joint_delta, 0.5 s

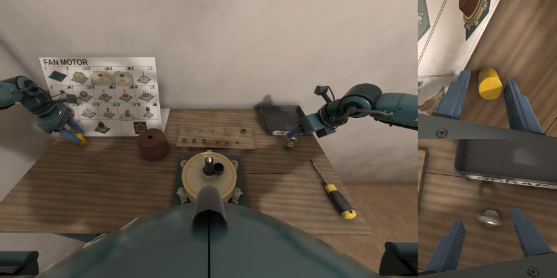R joints 101 70 -115 110 -101 53 24, 490 -318 91, 38 13 -91, 34 -94 1, 56. L joints 92 57 -116 50 -63 72 -87, 519 514 44, 3 -16 -99, -96 -28 2, 43. Torso joints 385. Base. Head 0 49. Camera 108 0 491, 66 0 -75, 0 -100 0

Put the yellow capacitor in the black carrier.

L497501498506495492505460 B500500500
